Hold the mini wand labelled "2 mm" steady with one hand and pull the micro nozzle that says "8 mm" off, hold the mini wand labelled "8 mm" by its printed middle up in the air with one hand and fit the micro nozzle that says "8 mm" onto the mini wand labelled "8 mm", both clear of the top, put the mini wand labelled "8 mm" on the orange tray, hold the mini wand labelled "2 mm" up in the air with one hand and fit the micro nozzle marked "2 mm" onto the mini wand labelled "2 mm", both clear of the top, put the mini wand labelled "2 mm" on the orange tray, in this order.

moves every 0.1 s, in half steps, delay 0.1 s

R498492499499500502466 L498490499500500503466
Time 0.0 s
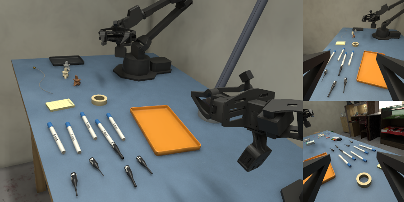C527 R470575502489516402401509513066 L534560378443526578582508557066

R496490495499496507500 L494492501495502506500
R496488489503492515500 L489498501487504513500
R493482479508482532500 L481504505473510525500
R493478469515472549500 L474512508459516536500
R494478459518462562500 L469516511447522545500
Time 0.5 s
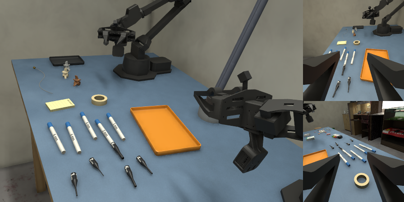C527 R470575500493519402400498507035 L533561379444528578583519553034

R494478455518456568500 L467520513441526550500
R494482452519454570500 L466520511439528552500
R492484451515452572500 L465520513438530553500
R492488448513450574500 L463520512438532553500
R491490447509448573500 L463518512440534555500
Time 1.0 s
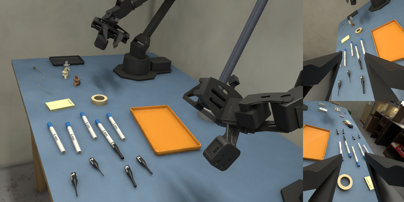C527 R469573491511533406415454474032 L527567381447541574575563519032

R490494444508448572500 L465516513441536553500
R489496443506446571500 L465514513441536553500
R490500441503446571500 L463514515442538551500
R491500440502444570500 L462516513442540551500
R492504438499442570500 L462516513442542551500
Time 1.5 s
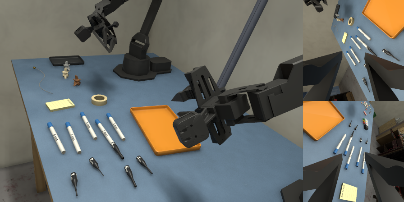C527 R468574480527549417469423444032 L521574384449553568542584465032

R491506437497442569500 L465516513442542551500
R492508435496442568500 L463514515442544551500
R493510434494440566500 L462514516443544550500
R496512431494438566500 L461514518445546551500
R498514430492438565500 L460514519446546549500
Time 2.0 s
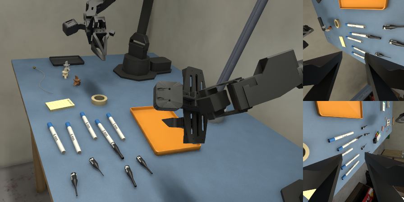C527 R468578469534561428525421444032 L515579387450561561501571430032

R500516429491438564500 L458514521446548549500
R501516427489436563500 L459512524446548547500
R502518426488436561500 L459510524446548547500
R505518425487434559500 L459510526446550547500
R508520425487434559500 L458510525448550548500
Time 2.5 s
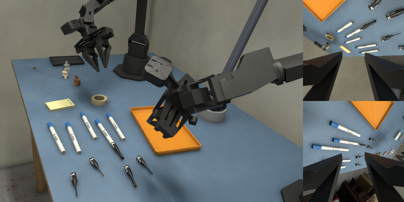C527 R468584456534573441576442472032 L509584391450568554455533417032

R512522423487434559500 L456512527448552548500
R514522420486432557500 L458510528449552546500
R514522417484432556500 L458510531447552545500
R515524418485432555500 L460508535447552545500
R519528421486436550500 L462508536447552545500
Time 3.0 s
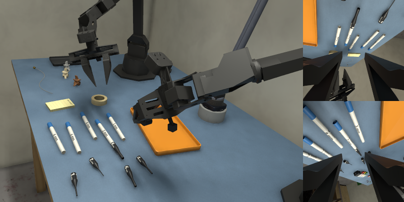C527 R471591441530582451595476519032 L502590397448571547423485438032

R521538428488446541500 L463508537451552543500
R522552436488460531500 L463512537452550542500
R518556451492476519500 L461522538462542536500
R515552468495490509500 L459534539472530526500
R510532480 L460538535485516516500
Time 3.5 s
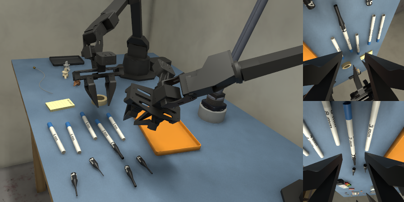C527 R476604430526587457587499550032 L496596404445572542416449480032

R504512488 L465534526
R503498492497500500500 L472518516499502507500
L480502510
R501492496 L485490506
hold
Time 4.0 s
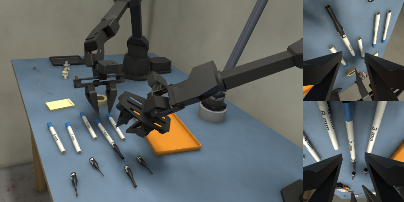C527 R477608429525587457587500550032 L492604407445573541417445487032

hold
R503492490
R507494478494500501500
R514502463
R522514446492500501500
R527526440
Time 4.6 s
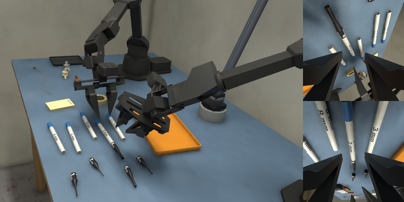C527 R477609428525587457587500550032 L492604407445573542417445487032

R527534440492500501500
R523532447
R516528459492498501500
R509518469
R506508476
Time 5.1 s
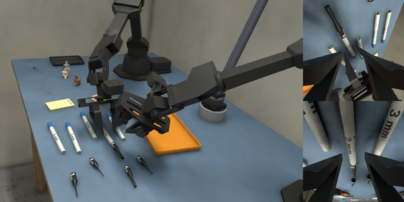C527 R482619419525586456586501551032 L492604407445572542417445487032

R502496481
hold
hold
R503486487494500501468
hold
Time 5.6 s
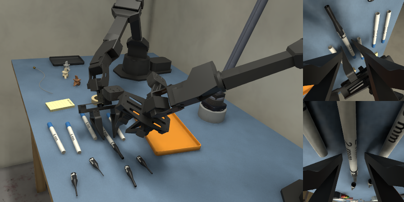C527 R482622418525586455586501551032 L492604407445572542418445487032

R503486487
hold
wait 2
R501480488 L492484504
R503454490492500501500 L498494503499502504500
R505428491490500503500 L502502504496504502500
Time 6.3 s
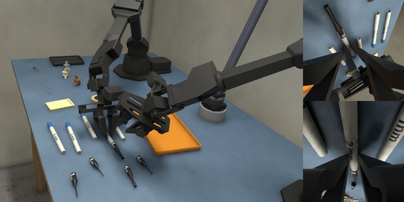C527 R483622417525586455586501551011 L492604407445572542418445487032

R506414495490508503500 L508508503493506502500
R510406497489516501500 L506508505
R513414500490528500500 L497498508496504505500
R516426499490534500500 L485490509501502506500
R518428499490540500500 L477494513501500506500
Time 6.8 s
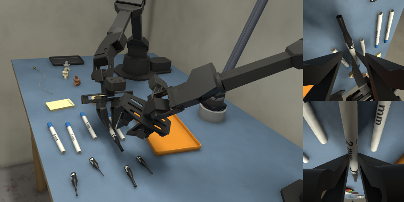C527 R484615418521586452591501541011 L493606408446573541418444491032

R518430499489538501500 L468500518
R515434497490532503500 L466508521
R510442497490522503500 L467512523
L471508518
R499454494 L477500513
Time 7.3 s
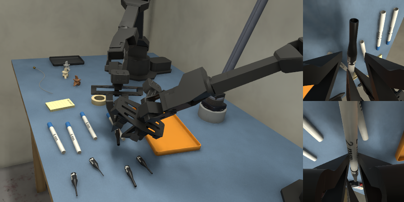C527 R487610419509585449598500517011 L489611410446573541418444491032

L483492509
hold
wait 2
L495464509502500507500
R501458493 L499450512502500507468
L500448513
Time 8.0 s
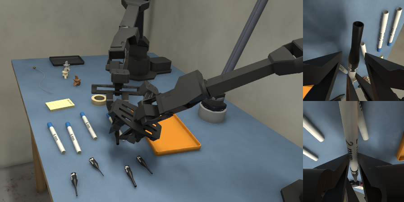C527 R487610420508585449599501517011 L487613411446573541418444491032

hold
L497452508503502510500
hold
hold
R499460494 L494458501
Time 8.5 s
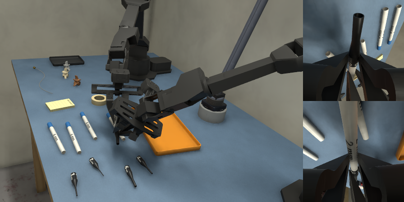C527 R487609420508585449599501517011 L488611412446573541418444491013

R494464498493500502500 L487460477501496508500
R486468505498500503500 L480460451498492509500
R481474508499500504500 L474462429495488509500
R476478512501502506500 L466464407494484511500
R470480512502502504500 L461464391494480511500
R466482514502504504500 L459464380493478512500
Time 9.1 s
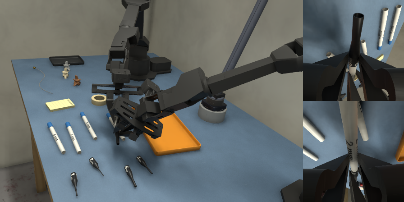C527 R487610420508586449598502518011 L488611411446574540418444493013

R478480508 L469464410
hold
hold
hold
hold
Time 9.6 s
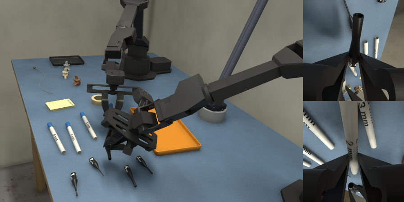C527 R483611422506588452599502516011 L484611395441574532420442487013

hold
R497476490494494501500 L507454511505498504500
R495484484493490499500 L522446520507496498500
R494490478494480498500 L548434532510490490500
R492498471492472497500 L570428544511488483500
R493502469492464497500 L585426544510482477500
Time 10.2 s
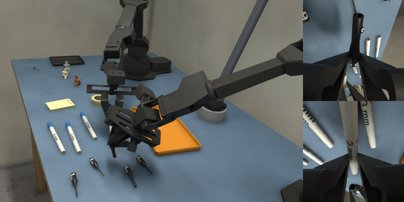C527 R483611422508587452598503522011 L487609397443576532418446482013

R495500468491460495500 L594426535507478478500
R495502471492464494500 L595430518502474478500
R497506475494470495500 L592432506499470482500
R498516483495482496500 L586438496497468485500
R499524492 L584442497495466486500
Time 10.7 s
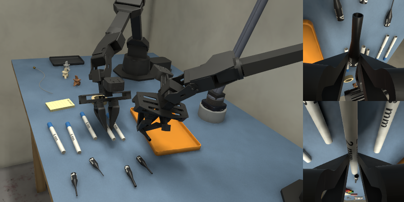C527 R482616418523586454588502548011 L506600403454585527414466462013

R499520494 L582448505497468485500
R496512495 L579452519501468483500
R496506495 L574450535506470482500
R496498495498502499511 L573448547509470482500
L574448548510470480500
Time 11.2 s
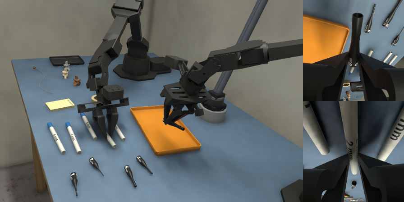C527 R482621417525586455586501551011 L522594405463591516422479441013

L576450546508468481500
L575452538505468481500
R492486494496500502500 L571456532504470482500
R491462495493500502500 L559460525503476487500
R488434499490500503500 L541464519503482492500
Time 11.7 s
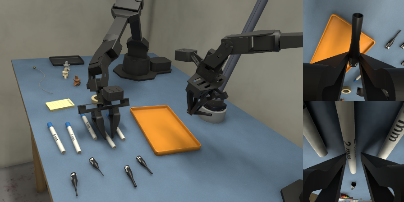C527 R483622418526586456586500551021 L539590413477597512437494423013

R479408507 L521468512
R471386518490500503511
R455386536490502503500
R437400555493504502500 L496474505
R416422569493506502500
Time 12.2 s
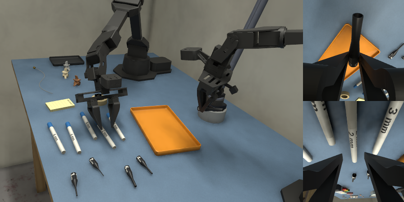C527 R480613421526585455586501551032 L544588415482598510443498418013

R404438575493508502500
R413450566494508501500
R435456551
R465460529
R489462511493500502500
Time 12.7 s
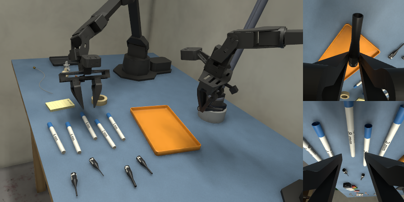C527 R463607435523586454588501548033 L544588415482598510443498418013

R499464502
hold
R501470496493500502500
R503488492496500502500
R507510488
R511532483499500502500
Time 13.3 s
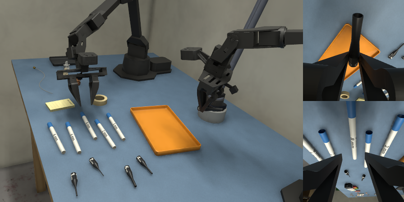C527 R461606437524586455588501548033 L544588415482598510443498418013

R514552483
R513556480
R510552480499500502500
R509544482
R507534485
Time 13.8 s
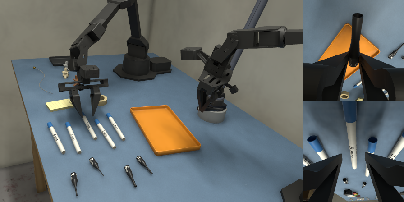C527 R463616434523586455588501548033 L544588415482598510443498418013

R505520486
R503510490
hold
hold
R501492493496500502500
R499488492496500502468
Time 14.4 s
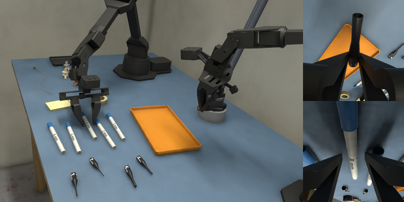C527 R464622433522587455588502547033 L544588415482598510443498418013

hold
hold
hold
hold
hold
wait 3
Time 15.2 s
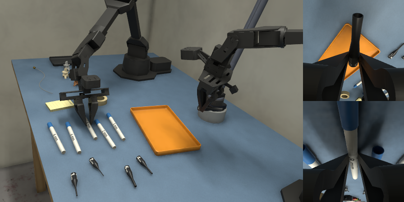C527 R464622433523587455588502548011 L544588415482598510443498418013

hold
R498482493
R499458489493500502500
R500432487492500504500
R510408490491496505500
R526390492485492509500
R555384492479484517500
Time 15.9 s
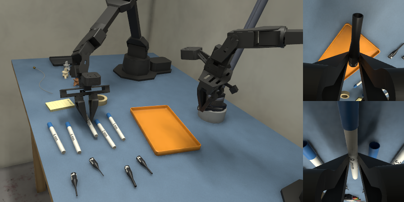C527 R465618433522587456588501548011 L544588415482598510443498418013

R584392497473476522500
R611400498468468528500
R626404497465464531500
R632404499464464530500
R634406503464466530500
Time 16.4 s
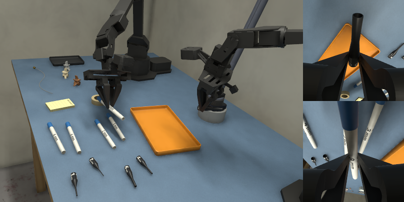C527 R483603433518583447576523561011 L544588415482598510443498418013

R633404505464466530500
R632406504464466530500
R624418490468470525500
R612436480471474521500
R584454474479484514500
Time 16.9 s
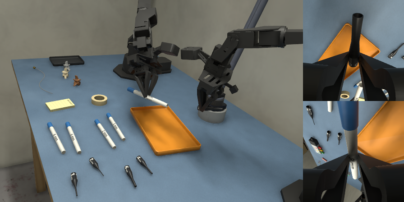C527 R510591433517575436553547570011 L544588415482598510443498418013

R556460473484490508500
R528472477
hold
hold
hold
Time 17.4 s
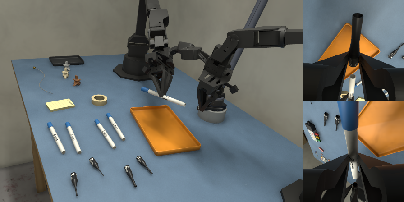C527 R519589431517572433546554571011 L544588415482598510443498418013

R503478490 L491482505502500504500
L484486511500500503500
L475486513499500502500
L468488515497500500500
L466486517497500500500
L466484517
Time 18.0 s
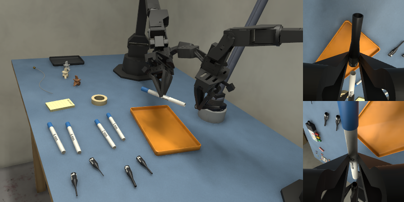C527 R519588431517572433546554570011 L542587416483598509443497418013

L468486518
L471488518504502505500
L476490514
L480490512
L484488508504500505500
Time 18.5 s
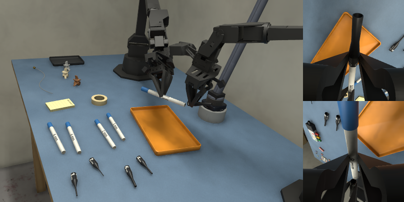C527 R519588431517572433546554570011 L537587419483598508442496418013

L488488506
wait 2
L496486502
L502486501502498501500
L499492502
L496498505
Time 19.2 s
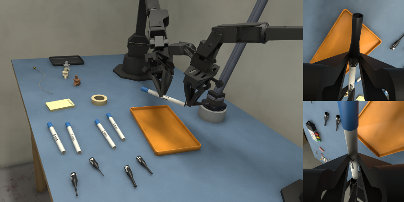C527 R519588431517572433546554570011 L536587420482598508442496419013

L492502507
L491504508
L492502507
L494500508
L495500506
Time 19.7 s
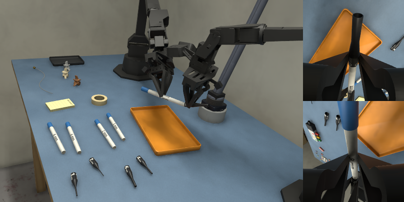C527 R519588431517572433546554570011 L536589420483598508443497418013

hold
L495498506
L495498506
L492496507502502504500
L491494508505502506500
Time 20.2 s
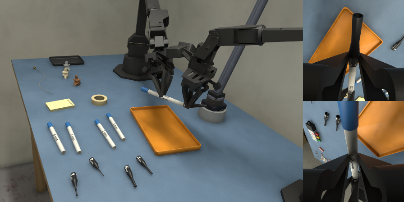C527 R519589431517572433546554570011 L535590420483598508443497418013

L492486507509502512500
L496482505514502518500
L498478506517502524500
L498476506518502526500
R509476492 L497476508518502526500
